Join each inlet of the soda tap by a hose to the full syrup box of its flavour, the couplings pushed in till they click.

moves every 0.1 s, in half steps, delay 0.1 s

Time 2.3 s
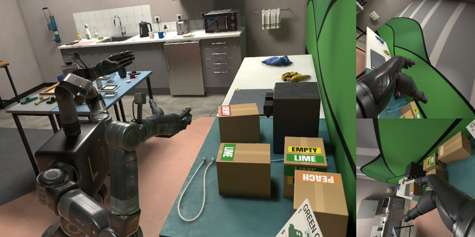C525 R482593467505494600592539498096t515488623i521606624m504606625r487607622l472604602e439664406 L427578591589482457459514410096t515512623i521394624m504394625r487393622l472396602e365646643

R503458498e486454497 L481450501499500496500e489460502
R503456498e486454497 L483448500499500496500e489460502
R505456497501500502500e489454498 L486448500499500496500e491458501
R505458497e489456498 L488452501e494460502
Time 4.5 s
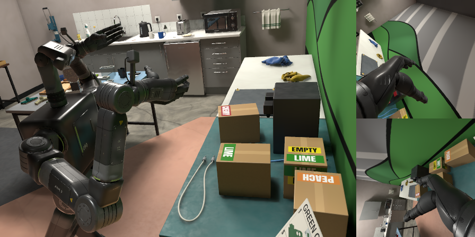C525 R483568468507494600592539496096t515488623i521606624m504606625r487607622l472604602e432634408 L421549595587476456459516410096t515512623i521394624m504394625r487393622l472396602e366620650

B515554477
B516557475
B516557475
B516554476
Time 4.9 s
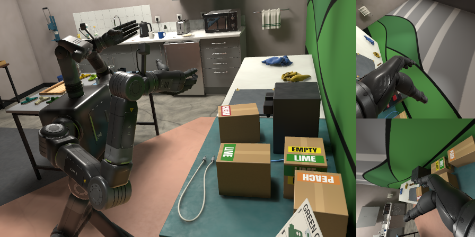C525 R492568486514494599591539489096t515488623i521606624m504606625r487607622l472604602e436635430 L439549617583476450452516413096t515512623i521394624m504394625r487393622l472396602e390619677

B514550478
B512544481
B509535485
B506523490
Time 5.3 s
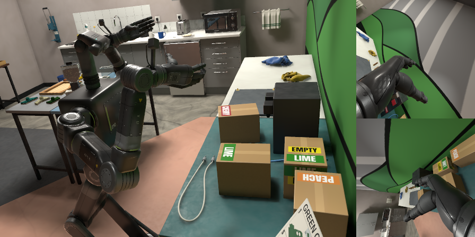C525 R498568496520494598591539484096t515488623i521606624m504606625r487607622l472604602e438635442 L453549630580476445447516416096t515512623i521394624m504394625r487393622l472396602e404619690

B503512495
hold
hold
hold
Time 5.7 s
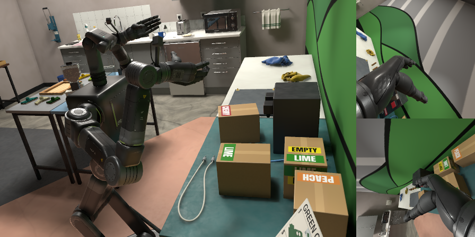C525 R501568500521494597590539483096t515488623i521606624m504606625r487607622l472604602e439635447 L458549635579476444446516417096t515512623i521394624m504394625r487393622l472396602e409619696

hold
hold
hold
hold
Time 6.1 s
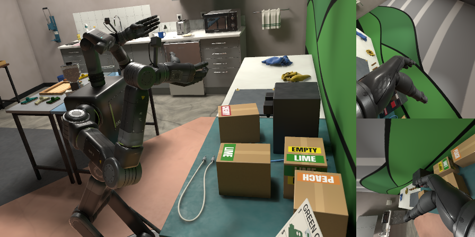C525 R500568500521494597590539482096t515488623i521606624m504606625r487607622l472604602e440634447 L458549634579476444446516417096t515512623i521394624m504394625r487393622l472396602e410620696

hold
hold
Lt509495502i500496498m500499500
Lt540471500i501488494m500489498r500496499l500499499
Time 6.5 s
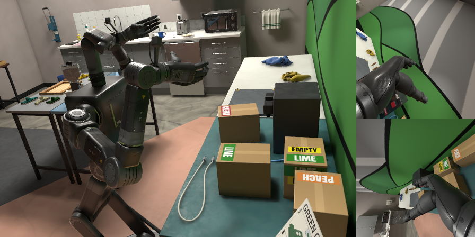C525 R500568500521494598590539483096t515488623i521606624m504606625r487607622l472604602e440634447 L458549634579476444446516417096t515512623i521394624m504394625r487393622l472396602e410619696

Lt558440485i504472483m500473493r498485494l497496497
Lt548416465i505465474m500465486r497477489l493488491
Lt506413453i505471476m500470483r496474484l489482485
Lt482440464i502486486m501484488l491484485
